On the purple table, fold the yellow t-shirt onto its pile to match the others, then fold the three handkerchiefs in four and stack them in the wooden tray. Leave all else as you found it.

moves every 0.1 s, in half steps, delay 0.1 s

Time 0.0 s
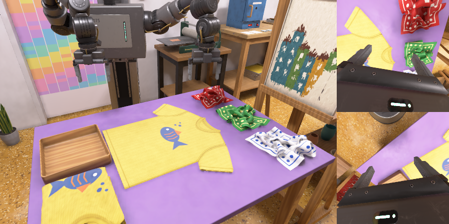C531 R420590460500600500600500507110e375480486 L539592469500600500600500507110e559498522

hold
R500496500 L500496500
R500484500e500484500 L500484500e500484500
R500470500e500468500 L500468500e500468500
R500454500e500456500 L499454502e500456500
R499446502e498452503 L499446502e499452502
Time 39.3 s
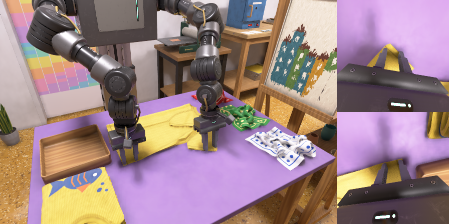C531 R466633384500600500411500455031e419529402 L539633400508598484411500455031e538532463

R503506502
R504506501500500500494 L498508499500500500494
R506506502
R506506502500500500495 L498506499502500501495
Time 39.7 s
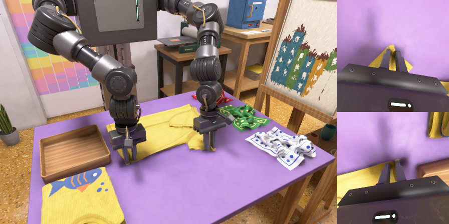C531 R467633384500600500411499455016e419529402 L539633400508598484411500455015e538532463

R506506502
R506508502501500498495 L500508500501500498495
R509506505501500498495 L498508499501500498495
R509506505 L498508499
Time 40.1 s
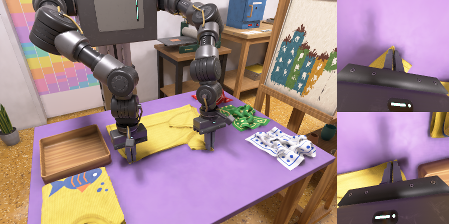C531 R468633385500600500411500455003e420529403 L538633400508598484411500455003e537532463

R508506503 L498508499
hold
hold
R502508501
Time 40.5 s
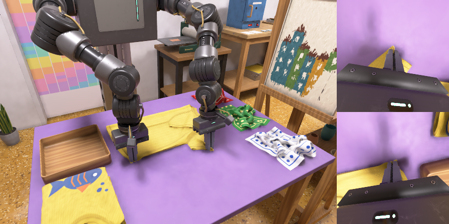C531 R469633385500600500411500455003e421529403 L538633400509598485411501455003e536532463

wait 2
R502502501500498500500 L499498502499500502500
R500498503498498499500 L496488505497500500500
R499492504494500498500 L497476508496500499500
R498484506492500497500 L494464511496500499500
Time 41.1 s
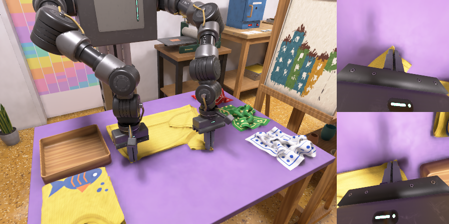C531 R469633385500600499411500454003e420529403 L538633400508598484411500455003e538531464

R495476509491500495500 L492454517496500499500
R494474511489500494500 L489450524494500498500
R496476512488500493500 L488452526494500498500
R494478511489500494500 L489454527494500498500
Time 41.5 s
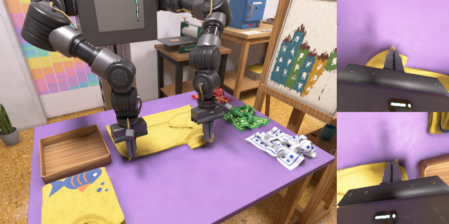C531 R468629387503600493411499455003e416525400 L536624404509598480411500455003e546523466

R493480512489500494500 L485460529492500497500
R491482515491500495500 L483462535492500497500
R490484520491500495500 L480462540492500497500
R490484520491500495500 L480462543492500497500
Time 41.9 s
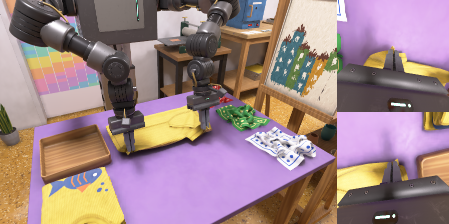C531 R466624390508598484411500455003e410521398 L533614411512596474411499455003e554513472

R491484521489500494500 L479466544494500495500
R491486521489500494500 L477468546494500495500e510468510
R490488520491500495500 L475472549492500497500e508472509
R489490521491500495500 L475478549492500497500e505478506
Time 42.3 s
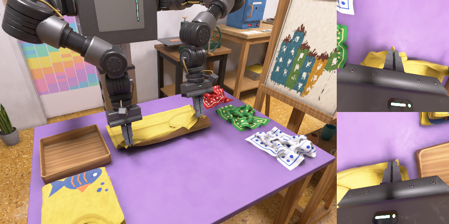C531 R465622394511597477411500455003e408520397 L529608419515594470411500455003e557509474

R489492521491500495500 L478484549492500497500
R490496520491500495500 L479490547492500497500
R490500520491500495500 L477498546494500495500
R491502521491498495500 L476508545495500496500
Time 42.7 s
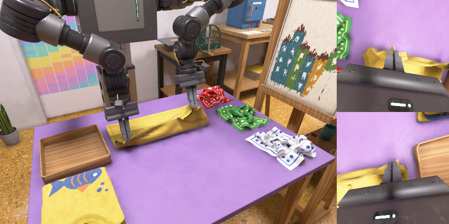C531 R462620398514595471411500455003e406519397 L524604429517592464411499455003e558505475

R491506518492500497500 L476516545497500498500
R491510518492500497500 L477524546497500498500
R491514518492500497500 L479530544495500496500
R491514518492500497500 L479536544495500496500
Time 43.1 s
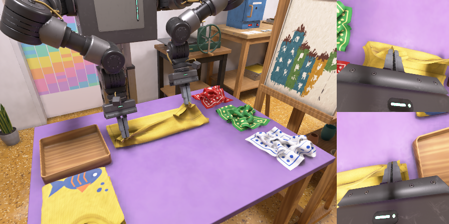C531 R460621402517592466411500455003e407521397 L519607438519590461411499455003e555508473

R491516515491500495500 L479538544494498498500
R491516515491500495500 L478538541e461534475
R492516517492500497500 L480538540497500498500
R493516515495500496500 L482538537
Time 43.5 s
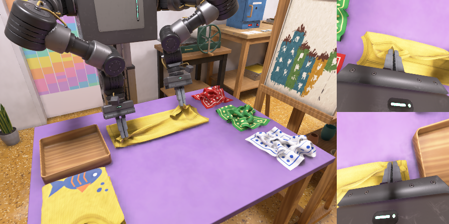C531 R458624406520589460411500454003e409525398 L515614447521588458411499455003e548515468

R493516515497500498500e509514505 L483542535497500498500
R493516512496500499500e512514504 L485544529
R496516512496500499500e512516504 L488542526
R495516509e505518504 L490536520
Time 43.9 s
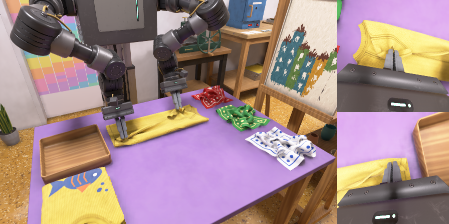C531 R457627409522588457411500454003e411528399 L511623454522587456411499455003e540525463

R495512506498500499500e502512504 L493526515498500499500
R496508505 L494518511
L497510508
L499504502
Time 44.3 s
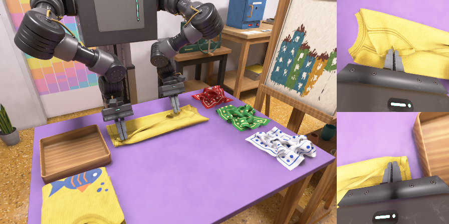C531 R456630410522587456411500454003e411531400 L509629457522586455411499455003e536532463

hold
hold
R501498498498500499500 L502494497
R500494497 L503486492
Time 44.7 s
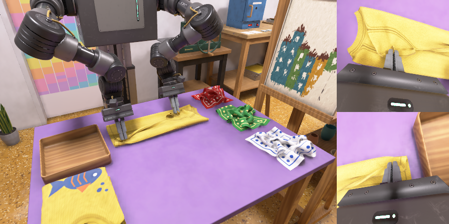C531 R456630410522587456411500454003e411531400 L509629457522586455411499455003e536532463

R502490494498500499500 L507476488499500502500
R503486492496500499500 L509468482497502500500
R506482489494500498500 L514462475496502502500
R507480488494500498500 L515460471496500502500
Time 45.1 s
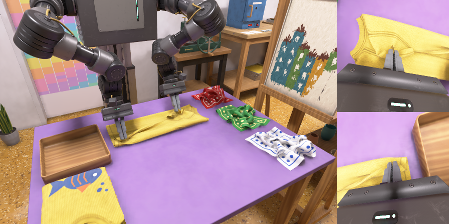C531 R457628409523586454411500455003e412530399 L510625455522586454411499455003e539528463

R508482483495500496500 L517460468496500502500
R508486483495500496500 L515462464494502501500
R507490480494502498500 L518466463
R510492480494500498500 L518472463496500502500
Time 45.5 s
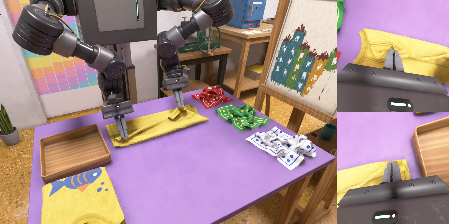C531 R458625406525584451411500454003e411528399 L514617448521585451410497456003e546520466

R511494479492500497500 L522474459493500502500
R512498474491500495500e485512496 L524478453493502502500e542482530
R516500469492500497500e475524496 L527478445493502502500
R517500465492500497500e478518496 L528478441493502502500
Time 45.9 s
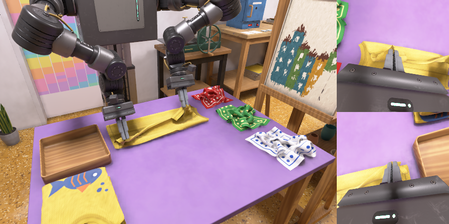C531 R461624401527580447411500455003e411528399 L518611440520583448410494456003e554515472

R514500465494500495500e482506497 L528482444493502502500
R516500469492500494500e491502498 L525484448492502501500
R513500477491500495500 L519490462492500501500
R507500485491500495500 L512492474492500501500
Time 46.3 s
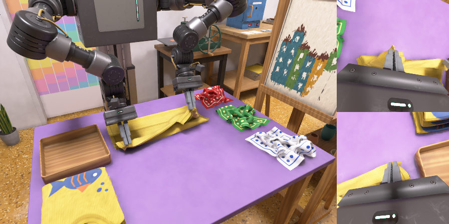C531 R464624394529577443411500455003e407531398 L524608428518581444410491458003e561513478

R500500497492500497500 L502500497492502501500
R495498509492500494500 L492508517490502503500
R493498520491500495500 L482516537490502503500
R487500523491500495500 L477522546490502503500
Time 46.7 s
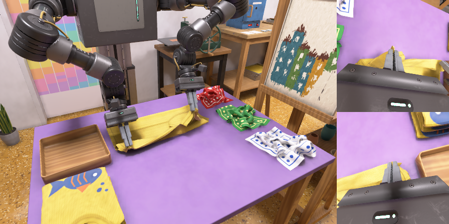C531 R465624393531572439411500455003e407532399 L525608426517578439410488459003e564516481

R486502525491500495500 L475526552493502502500
R486502525492500497500 L475530552493502502500
R490500523494500498500 L476528545493500502500
R493502520494500498500e516532515 L478530541493500502500e513564525
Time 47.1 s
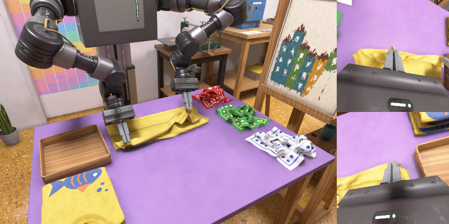C531 R462624398533568434411500455003e409539400 L520613436515574435409484461003e566524483

R493506520e545512517 L479532537e523564535
R494508518497500498500e571486522 L482536537496502502500e522546537
R496506515e582472525 L484530531496502502500e506510512
R497504508497502500500e581468529 L487524523e479484469
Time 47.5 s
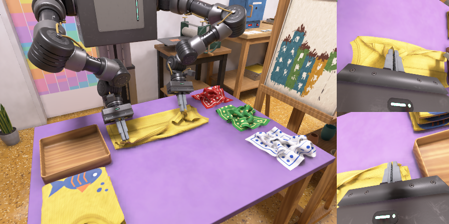C531 R460625403535565433411501454003e417541404 L516620444514572432409482462003e569535488

R495502504e566474528 L482518514498502503500e475500473
R494504501e550484523 L485512506e496546515
Re529492515 L502508507498500499500e514560538
R502500504499500502500 L510502503e505530519
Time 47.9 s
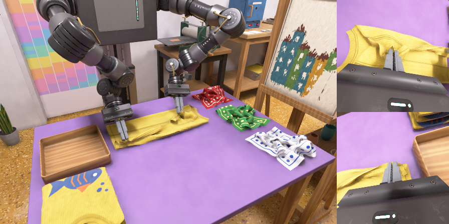C531 R459626403535564432411500455003e430536409 L512624448513572431409480463003e567539488

Le499506502
hold
hold
hold
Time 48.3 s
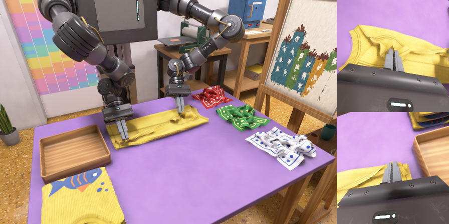C531 R459626404534564432411500455003e431536410 L514625449513571431409481463003e568543490

R502498501
hold
hold
hold
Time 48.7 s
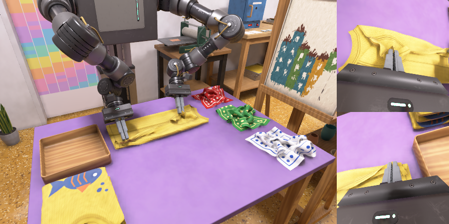C531 R460625404534564432411500455003e431536410 L514625449513571431409481463003e568543490

R498500499500500500529 L500498500500500500529
R500500500
hold
hold
